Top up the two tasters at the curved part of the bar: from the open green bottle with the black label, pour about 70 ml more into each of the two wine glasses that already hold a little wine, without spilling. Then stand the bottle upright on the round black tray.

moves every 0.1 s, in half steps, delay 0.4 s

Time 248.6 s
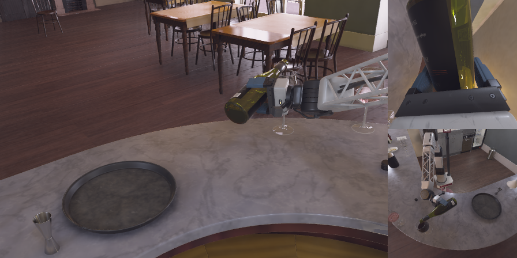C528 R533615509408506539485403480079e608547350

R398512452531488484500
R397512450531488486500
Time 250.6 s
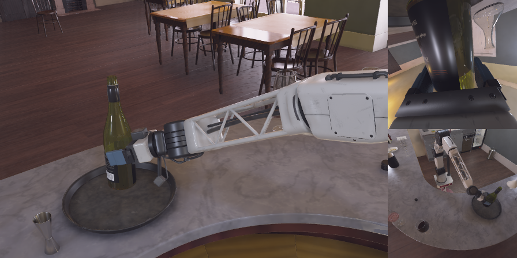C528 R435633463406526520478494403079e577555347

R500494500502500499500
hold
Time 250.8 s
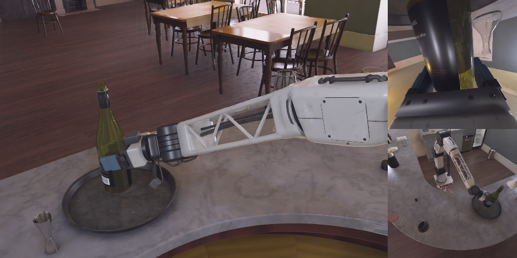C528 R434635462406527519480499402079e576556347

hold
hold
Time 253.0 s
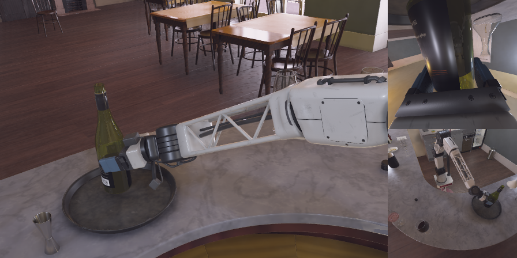C528 R434635462406528520480500402079e576556347

R502516499
R502508499
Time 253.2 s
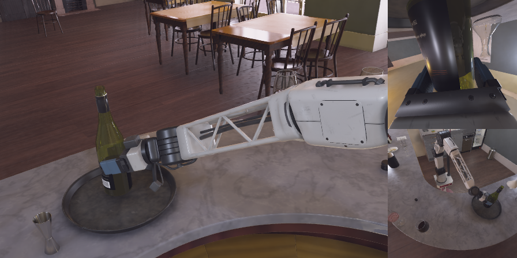C528 R434638462406527520480500402079e576557348

hold
R500498500
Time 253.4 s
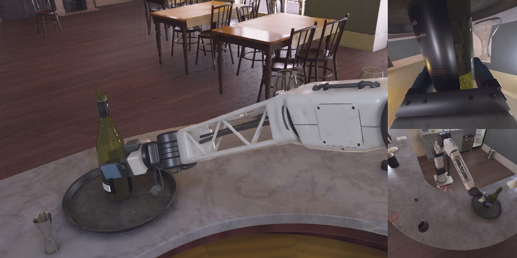C528 R433641462406528520480500402079e575558349

R500498500
hold
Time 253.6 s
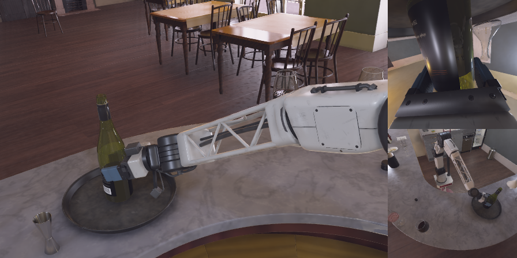C528 R434643462406528520480500402079e575559349

hold
hold
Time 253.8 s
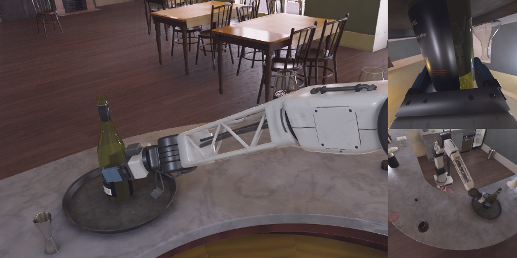C528 R434643462406528520480500402079e575559349

R500500500500500500515
hold
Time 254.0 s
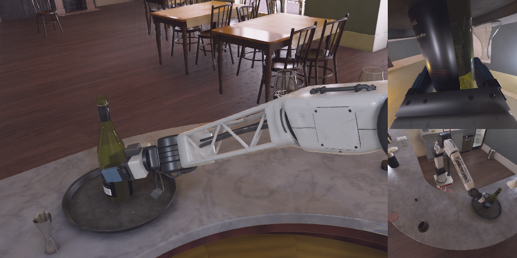C528 R434643462406528520480500402079e575559349

hold
hold
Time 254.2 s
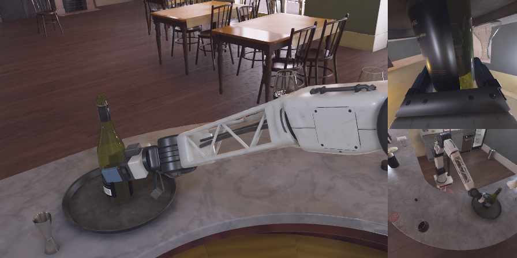C528 R434643462406528520480500402079e575559349

hold
hold
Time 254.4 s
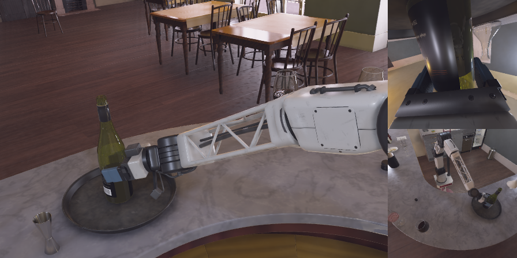C528 R433643462406528519480500402083e575559349

R504498499
R512492498
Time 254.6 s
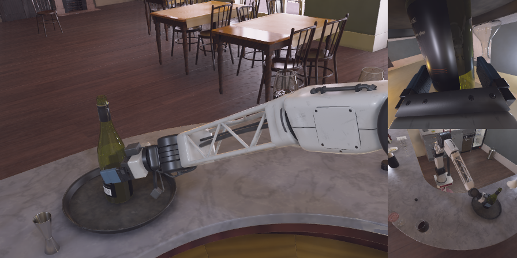C528 R434643462406528520480500402094e575559349

R524480497
R541468492
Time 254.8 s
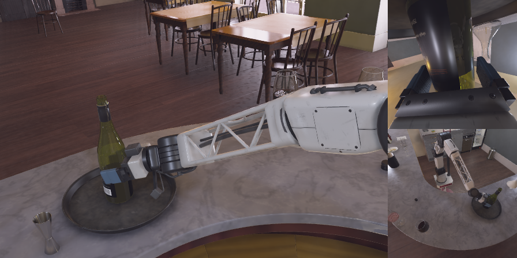C528 R434643462406528520480500402094e575559349

R559458486
R573454484
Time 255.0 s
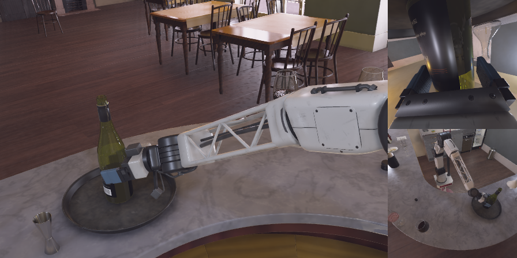C528 R435642462406528520480500402094e576558349

R579456484
R575464486
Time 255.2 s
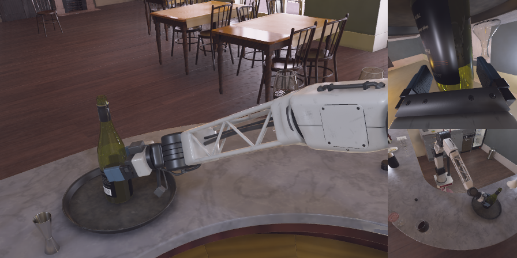C528 R439639462406527520480500402094e579557346

R561476488
R541486492
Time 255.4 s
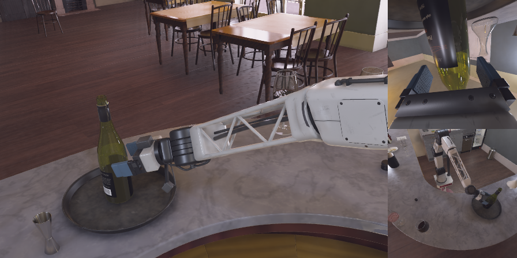C528 R446634460406527520480500402094e584554342

R521494494
R510496497
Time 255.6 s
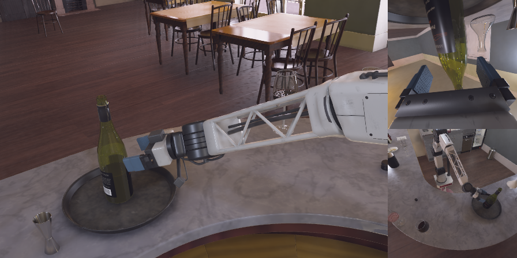C528 R454630458406527520480500402094e590551337

hold
hold
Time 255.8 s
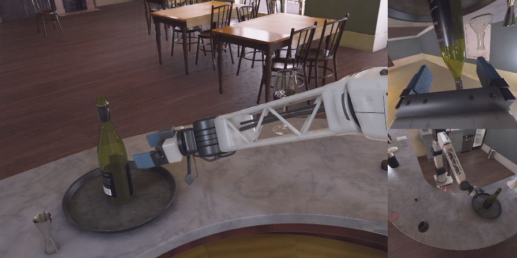C528 R459628457406527520480500402094e593550334

hold
hold
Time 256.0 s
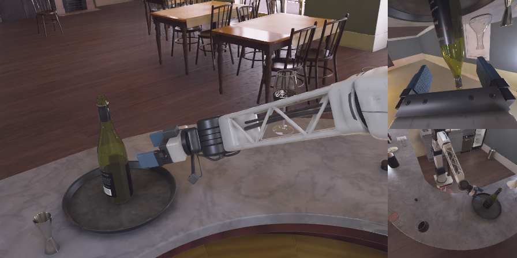C528 R461628457406527520480500402094e594550333

hold
hold
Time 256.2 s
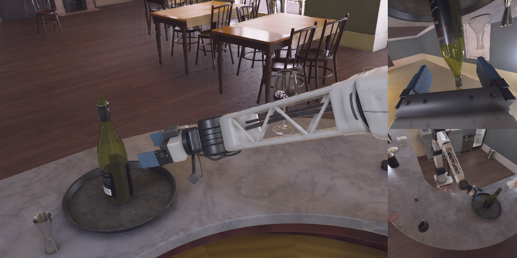C528 R461628457406528520480500402094e594550333

hold
hold
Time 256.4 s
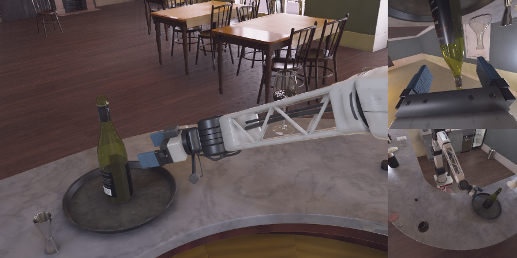C528 R461628457406528520480500402094e594550333

hold
hold
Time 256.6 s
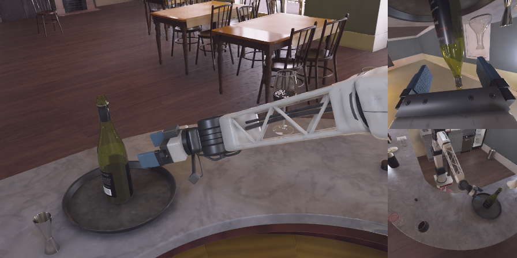C528 R461628457406528520480500402094e594550333

hold
hold
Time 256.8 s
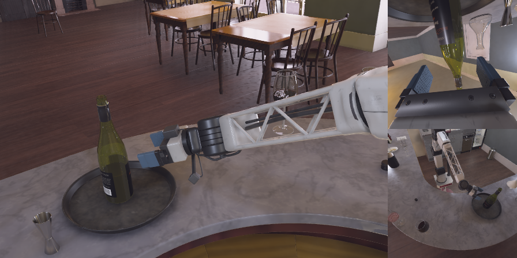C528 R461628457406528520480500402094e594550334

hold
hold
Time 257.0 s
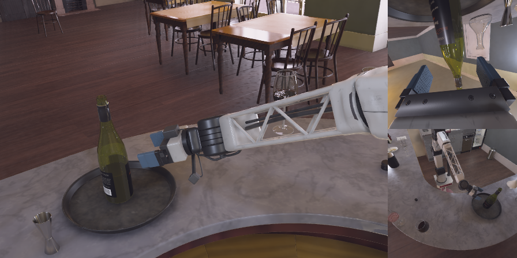C528 R461628457406528520480500402094e594550334

hold
hold
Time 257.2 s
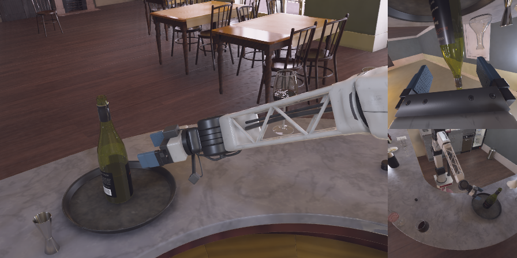C528 R461628457406528520480500402094e594550334

hold
hold
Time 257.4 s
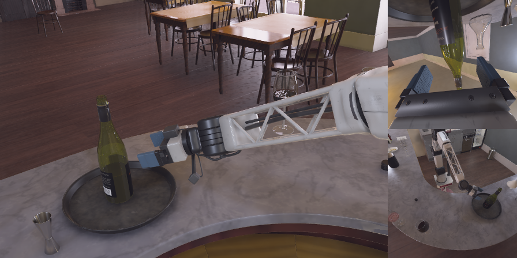C528 R461628457406528520480500402094e594550334

hold
hold
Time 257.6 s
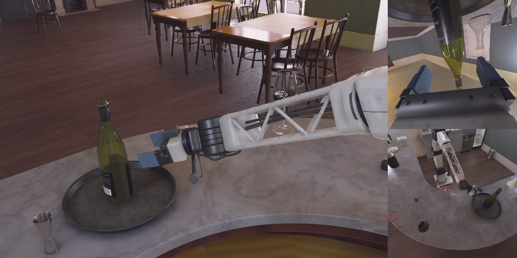C528 R461628457406528520480500402094e594550334

hold
hold
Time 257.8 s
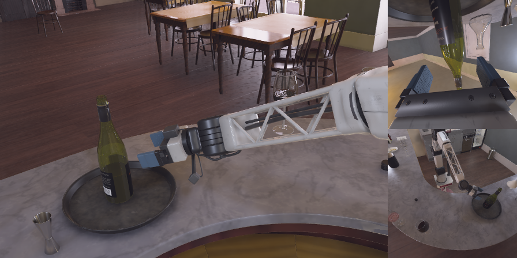C528 R461628457406528520480500402094e594550334

hold
hold
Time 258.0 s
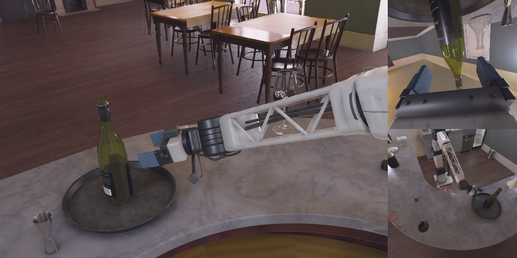C528 R461628457406528520480500402094e594550334

hold
hold
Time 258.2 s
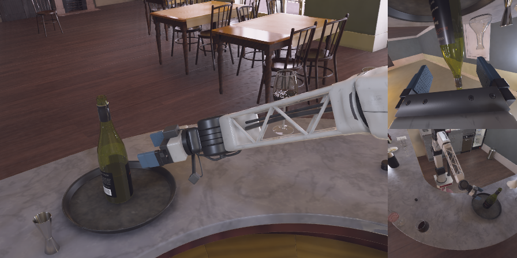C528 R461628457406528520480500402094e594550334

hold
hold
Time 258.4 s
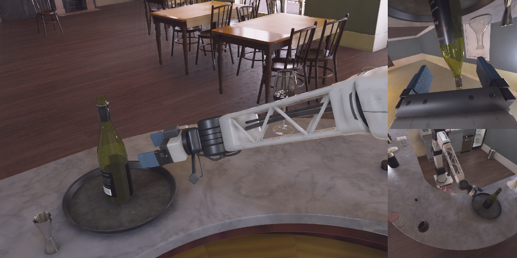C528 R461628457406528520480500402094e594550334

hold
hold
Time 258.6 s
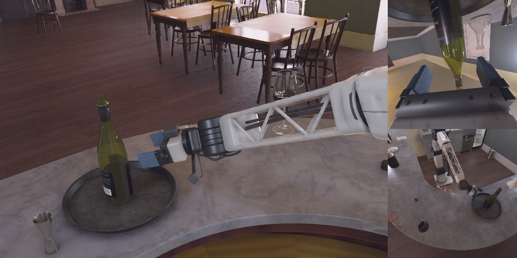C528 R461628457406528520480500402094e594550334

hold
hold
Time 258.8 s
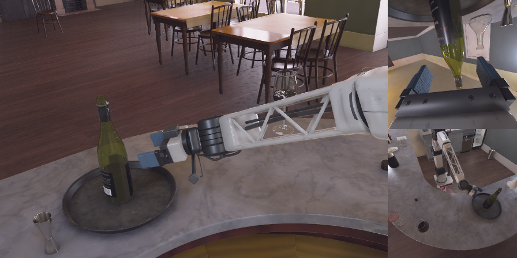C528 R461628457406528520480500402094e594550334

done
